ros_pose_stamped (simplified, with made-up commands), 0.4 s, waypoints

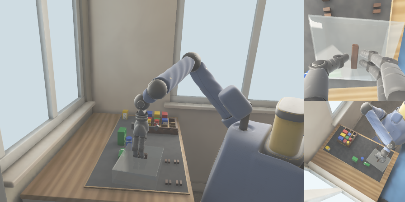R 437 326 114, 0 0 -100, -46 89 0, 28, tips 0 -26 176, 15 25 178, -15 25 178. Base. Camera -148 1041 672, 57 -77 -30, -79 -61 4
pose: {position: {x: 0.4370, y: 0.3257, z: 0.1139}, orientation: {x: 0.235, y: -0.972, z: 0.001, w: 0.000}}
gripper: {position: 0.0281}
thumb: {thumb_x: 0.0000, thumb_y: -0.0260, thumb_z: 0.1762}
index: {index_x: 0.0152, index_y: 0.0246, index_z: 0.1780}
middle: {middle_x: -0.0152, middle_y: 0.0246, middle_z: 0.1782}
base: {forward: 0.0000, left: 0.0000, turn_left: 0.000}

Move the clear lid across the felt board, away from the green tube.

pose: {position: {x: 0.4370, y: 0.3257, z: 0.1079}, orientation: {x: 0.231, y: -0.973, z: 0.001, w: 0.000}}
gripper: {position: 0.0162}
thumb: {thumb_x: 0.0000, thumb_y: -0.0199, thumb_z: 0.1762}
index: {index_x: 0.0152, index_y: 0.0171, index_z: 0.1780}
middle: {middle_x: -0.0152, middle_y: 0.0166, middle_z: 0.1783}
base: {forward: 0.0001, left: 0.0000, turn_left: -0.001}
